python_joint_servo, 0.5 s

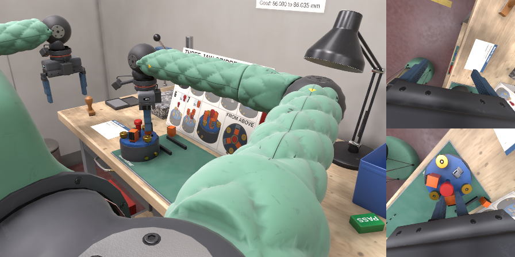R joints 88 -5 -87 85 -93 93 -48, 653 349 101, 0 0 -100, 67 74 0, 21. L joints 76 92 -68 116 93 -96 -77, 564 628 169, 1 0 -100, 98 -19 1, 105. Torso joints 664. Camera 11 -320 508, 72 55 -41, 61 -80 0
right.servo_j([1.529, -0.089, -1.520, 1.482, -1.625, 1.615, -0.834])
right.gripper.move(0.021)
left.servo_j([1.330, 1.614, -1.194, 2.021, 1.627, -1.678, -1.346])
left.gripper.move(0.105)
torso.move(0.664)

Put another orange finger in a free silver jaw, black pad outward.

right.servo_j([1.522, -0.089, -1.527, 1.481, -1.631, 1.607, -0.835])
right.gripper.move(0.000)
